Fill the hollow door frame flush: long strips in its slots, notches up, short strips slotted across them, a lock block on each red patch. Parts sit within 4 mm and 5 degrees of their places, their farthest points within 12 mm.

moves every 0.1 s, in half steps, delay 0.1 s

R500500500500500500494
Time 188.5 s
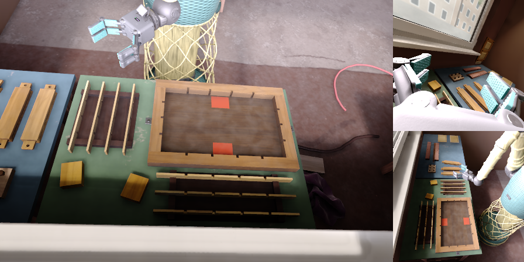C560 R449630383432507427427497568112e481513464

R503502500e490500495
R506504498502502499490e475498490
R512508492506504495500e472498490
R518512487509504492495e481498493
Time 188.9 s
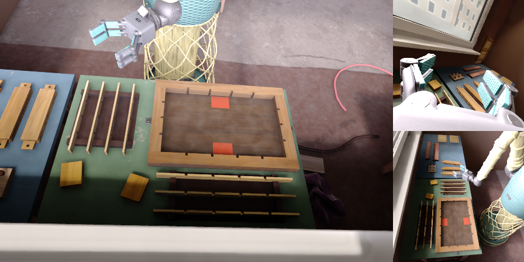C560 R450631383431508428427496569101e479513463

R528516484509506489500e486502491
R535522480512510487495e484504488
R545530472517512483500e481508482
R549534465519512479495e478510474
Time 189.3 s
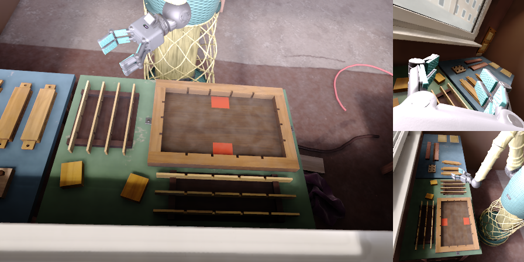C560 R455634380429518432430497572089e476513460

R558536463520514475500
R562540462522516473495
R564542461520516472500
R564544458522514470495
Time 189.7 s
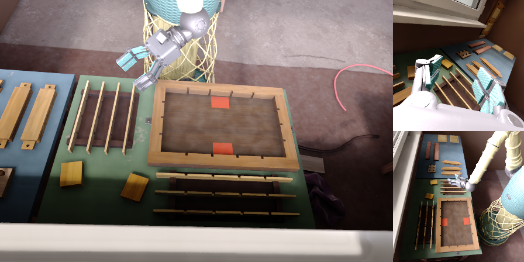C560 R469643371427543446439497580078e471517453

R564542458521514469500
R564540461518516469495
R564542461518516469500
R565542459518516469494
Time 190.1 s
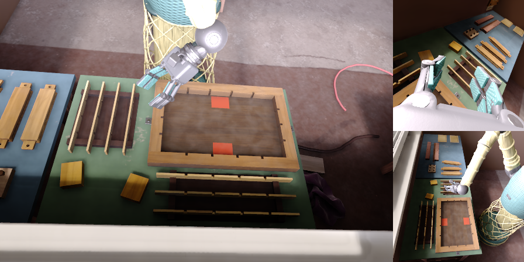C560 R483652362434565463449497586067e464525441

R565542459515516468500
R565542459514516467495
R564542461512516465500
R564542461512516465495
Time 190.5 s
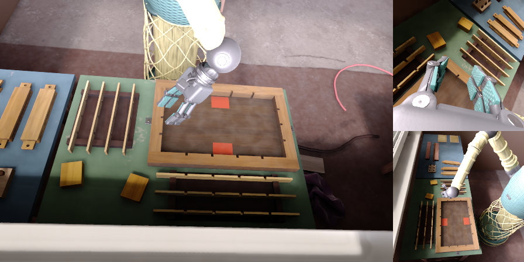C560 R497661353448583479459497591055e458536428

R565542459511516467500
R565542459510516465495
R567540461510516465500
R567540461508516464495
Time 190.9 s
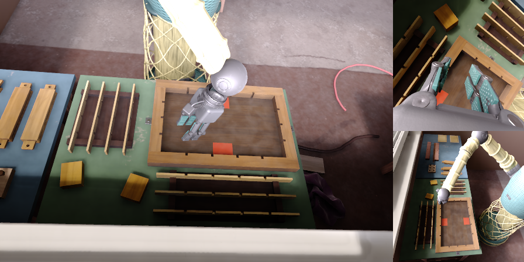C560 R511669345469595492470498595044e453549416

R565542459507516465500
R567542458505516464494
R568540459504518465500
R567540461504518465495
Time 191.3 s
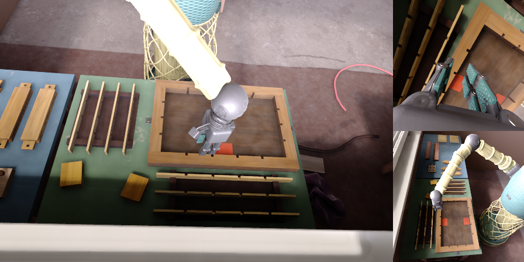C560 R526678336494600500481499598033e450564407

R565540462503516463500
R561538463501514465500
R553532467501514470500
R547528472499512474500
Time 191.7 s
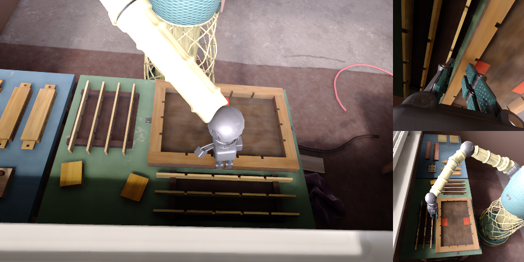C560 R538685328516599502491499600027e448579400

R540524479497510479500
R531520484498508483500
R522512489499506487500
R515508493499504493500
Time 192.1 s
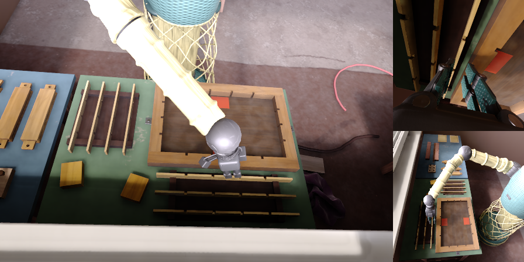C560 R547690322533594500499500600027e447589397

R509504498499502496500
hold
R500500500
hold
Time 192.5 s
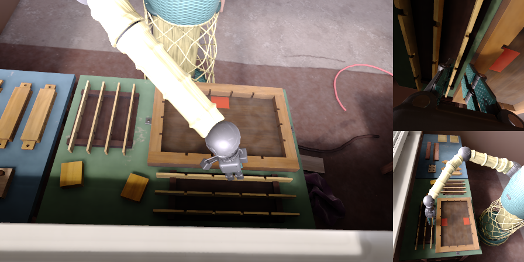C560 R548691322536593500500500600027e447591396

hold
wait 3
R493510498
R486524493498500501500
R488534495
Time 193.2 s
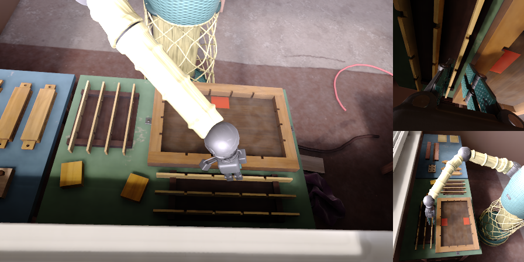C560 R547693321535594499500500600027e446591396

R497536500
R501530502
R501522502499500498489
R500512500
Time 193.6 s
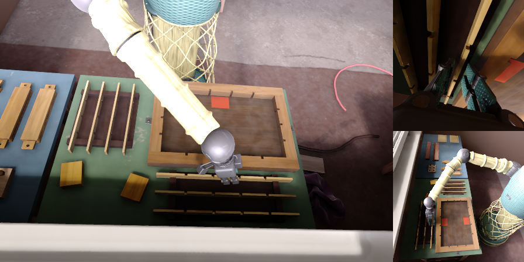C560 R546700321535594499500501600027e446595395

R500506500
hold
R501500502500500500484
hold
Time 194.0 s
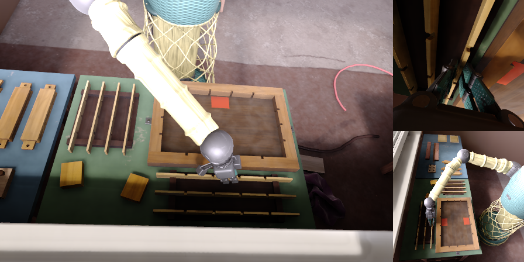C560 R546701320536593499500501600013e446596394

hold
R500500500
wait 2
R500494500
R500488500
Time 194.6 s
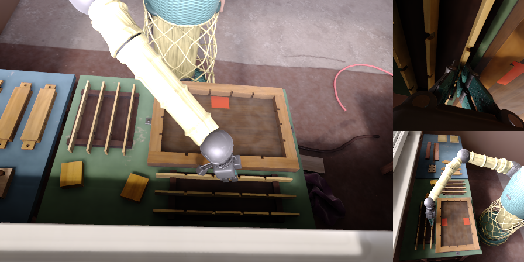C560 R546701321536593499500501600006e446596394

R500478500
R501468502
R501458507
R502456517
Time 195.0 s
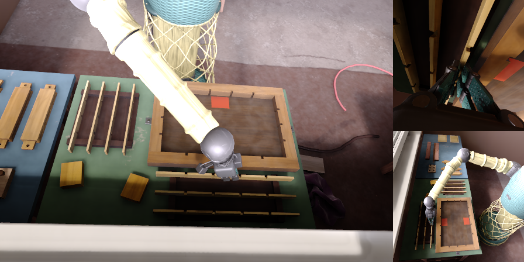C560 R546697321536593499500501600006e445594395

R502462530
R501470541
R502484557
R501492568
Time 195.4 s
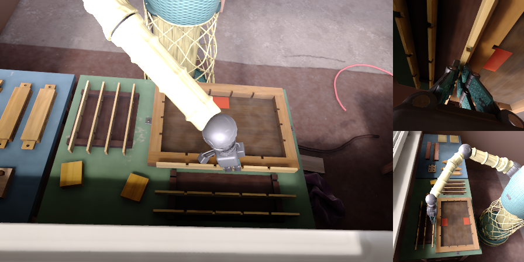C560 R547689326536593498501502600006e442586398

R501496584
R503496595
R504498605
R503500611
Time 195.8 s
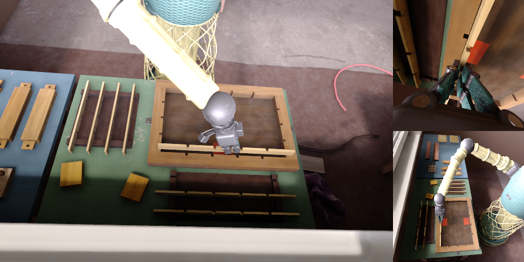C560 R547688341536593498501502600006e439576402

R503498611
R503498611502500499500
R502502607
R503506598
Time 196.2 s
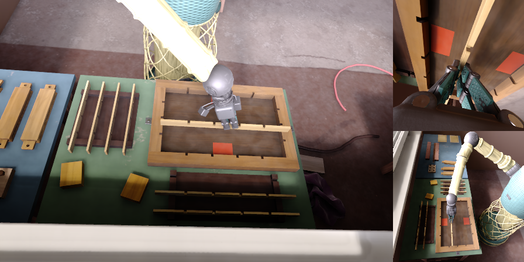C560 R548688367537593498501502600006e439564408

R502510585
R502512572e539458524
R502512557e544462523
R502512546e545466522
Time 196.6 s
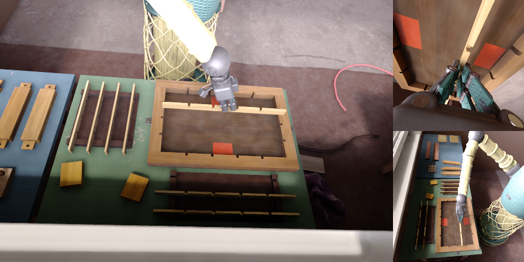C560 R548690386537593498501502600006e446553414

R502508530
R500506518500500500500
hold
hold
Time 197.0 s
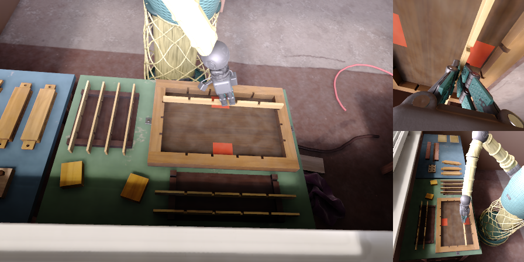C560 R548692394537593499501501600006e453548417

hold
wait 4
R500500500
R498504501499500498500
R498506501500500497500
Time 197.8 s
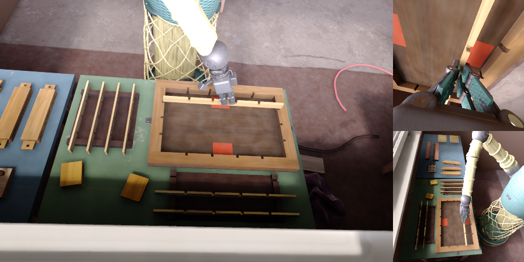C560 R548692394537593499500501600006e453548417

R498508501
R497510500
R496510501
R496508501
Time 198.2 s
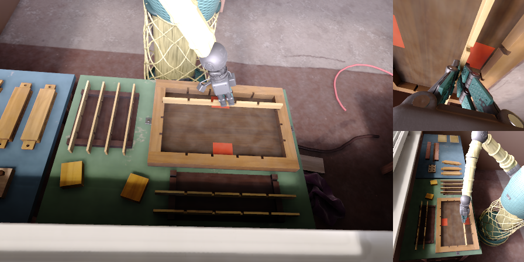C560 R548694394538592499500501600006e452549416

R498510501
R498510501
R501510502
R503510500
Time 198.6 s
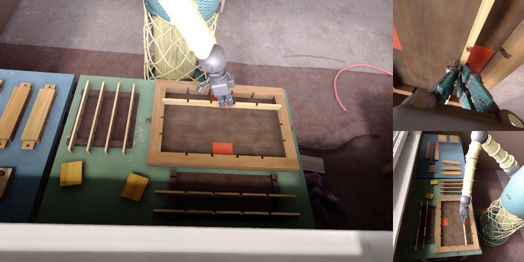C560 R547696394538592499500501600006e453550415

R502510499
R500510500498500501500
R501510502
R503510500500500503500
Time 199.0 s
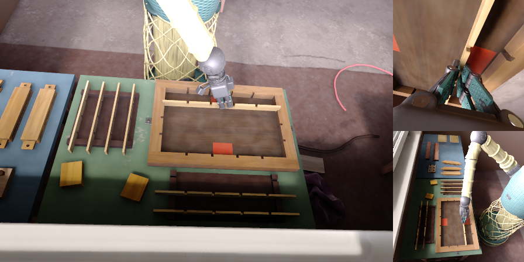C560 R547698394538592499500501600006e455551415

R503510500
R502510499
R500510500
R501510502
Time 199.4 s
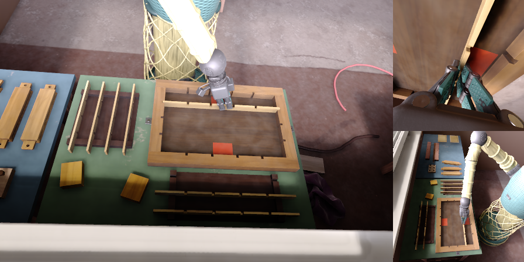C560 R548701394537593499500501600006e457552414

R501510502
R500508500500500500500
R500506500
hold
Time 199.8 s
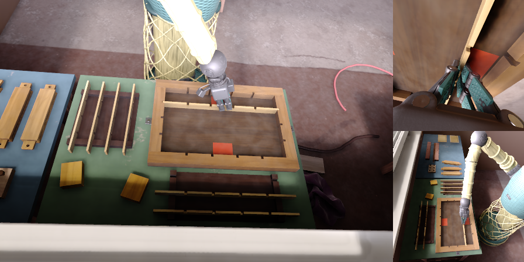C560 R548702394536593498500502600006e459552414

hold
R500502500500500500514
R500500500
hold
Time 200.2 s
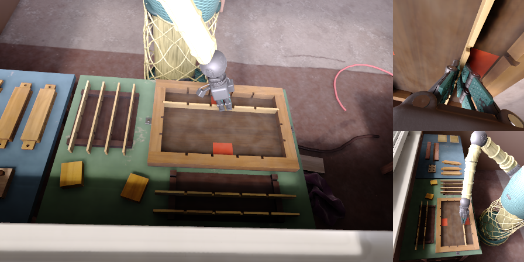C560 R548702394536593499500501600012e459552414

R501496502
hold
hold
hold
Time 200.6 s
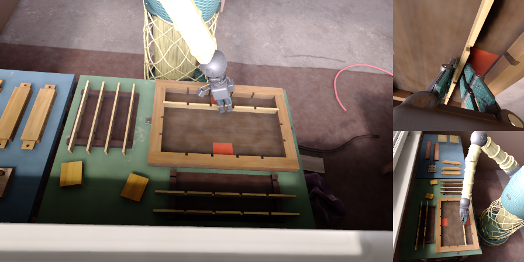C560 R548702394536593499500501600020e459552414

R500500500
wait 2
R500496500
R500488500
R500478500
R502468499
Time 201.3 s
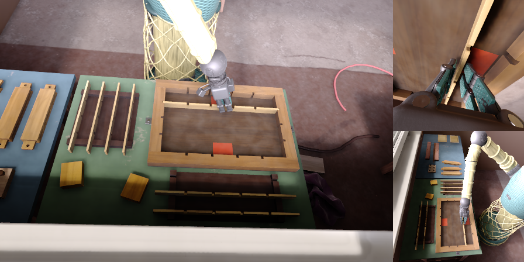C560 R548701394536593499500501600020e458552415

R501460492
R500456482
R499462469
R499470456500500500503
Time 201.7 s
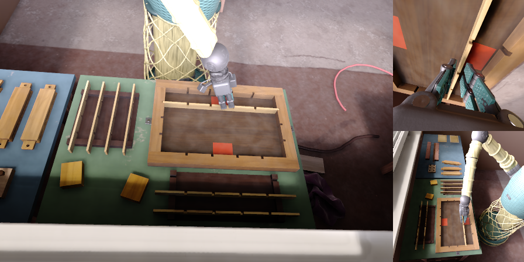C560 R548694393536593498500502600020e452549416

R499484440
R500492426
R499498413
R499500401500500497500
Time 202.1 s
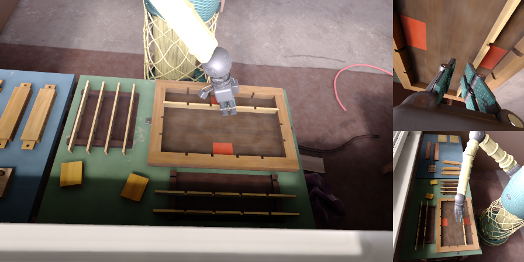C560 R548688380536593499500502600023e445554413

R499500395
R497502389
R500500387497502500503
R501500388
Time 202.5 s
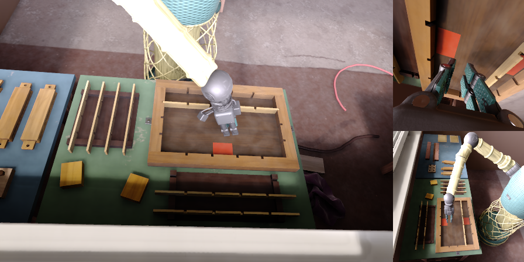C560 R547688357537593499500501600023e439568406

R499500389
R499502389499500498500
R499506392
R500508399
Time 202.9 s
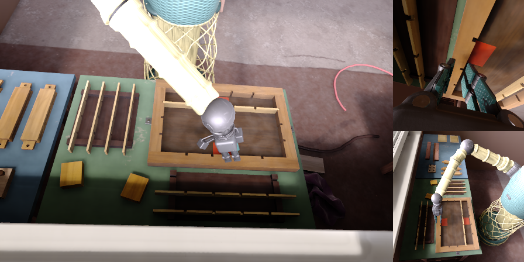C560 R546688333537593499501501600026e441581400

R501510412
R501514428
R501516443
R502514456
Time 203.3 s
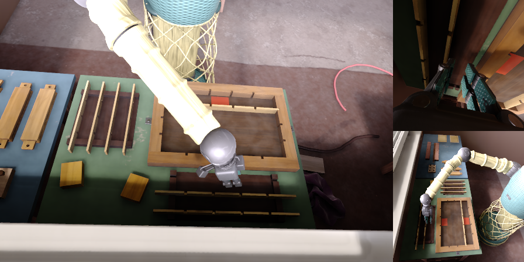C560 R546690314537593499501501600026e447594395

R504508470
R503504482
R501500492
hold
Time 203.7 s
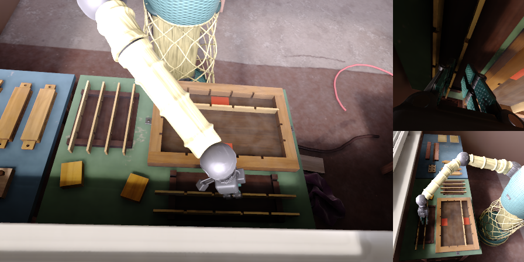C560 R546692306537593498501501600026e452600394

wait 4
R501498502
hold
R501500502
hold
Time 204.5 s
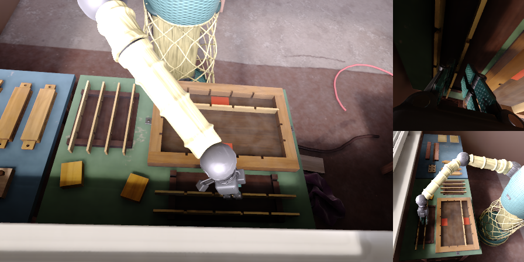C560 R546692306537593498501502600026e452600394

hold
hold
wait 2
R500514500
R500530500
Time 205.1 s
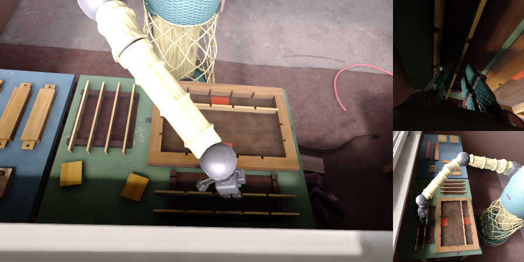C560 R546693306537593498501502600026e452600394

R500538500
R502534499500500500490
R501522502
R501510502
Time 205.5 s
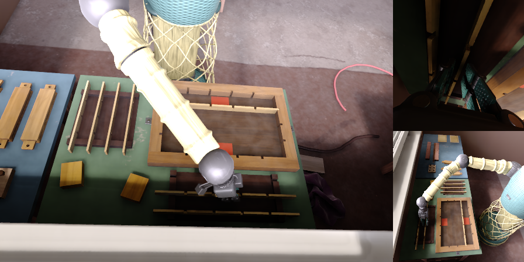C560 R546700306537593498501501600019e453604393

R500502500
R500500500500500500484
hold
hold
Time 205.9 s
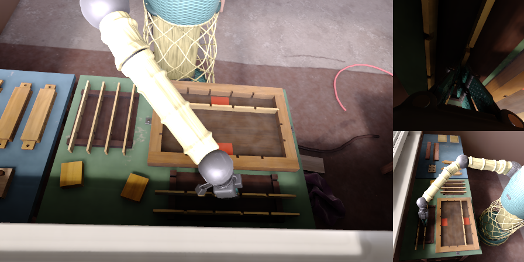C560 R546701306537593498501502600007e453605393

hold
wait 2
R500494500
R500488500
R501476502
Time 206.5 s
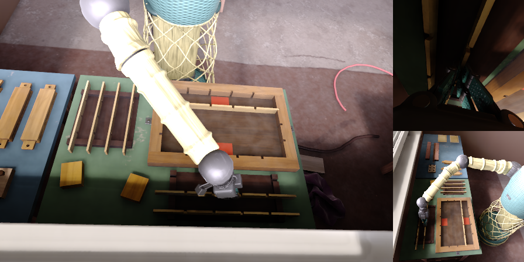C560 R546701306537593498501502600006e453605393

R500468503
R501460507
R500456516
R501460528e485454510
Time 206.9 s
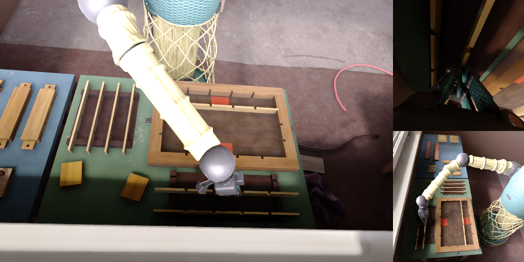C560 R546695306537593498501502600006e451601393

R500470540
R502482554
R502490567
R503496580
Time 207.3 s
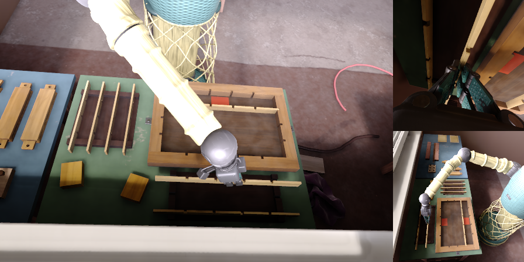C560 R546688315537593498501502600006e447591396

R502498591
R503498601502500499500
R502498607
R501498605
